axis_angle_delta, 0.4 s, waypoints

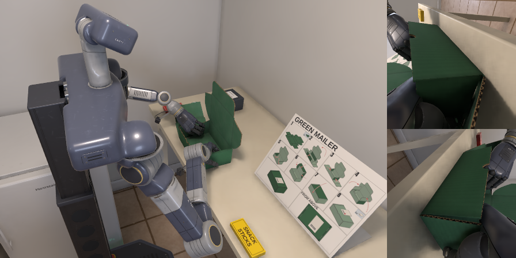R 431 21 23, 66 -9 -75, 8 100 -5, 7, tips 13 36 123, 21 58 124, 4 58 125, -12 58 122, -27 59 109. L 452 239 23, 72 -1 -69, 6 100 5, 0, tips 16 -40 123, 23 -53 126, 3 -50 124, -13 -48 122, -28 -49 110. Base. Camera -25 -803 881, 32 74 -59, 92 -38 2

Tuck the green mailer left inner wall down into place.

right position: 0.4 0.1 -0.7; rotation: 0.21 0.96 0.17 12.5; gripper: 0.0; thumb: 0.3 1.0 -0.3; index: -0.1 -0.2 -0.1; middle: 0.0 -0.3 -0.1; ring: -0.1 -0.1 -0.1; little: 0.0 -0.1 0.0
left position: -0.1 -0.4 0.5; rotation: -0.94 -0.09 0.32 0.9; gripper: 0.7; thumb: 0.0 0.5 0.0; index: -0.1 -0.6 0.0; middle: -0.2 -0.6 0.0; ring: 0.0 -0.7 0.0; little: 0.0 -0.6 0.0
base: 0.0 0.0 0.0
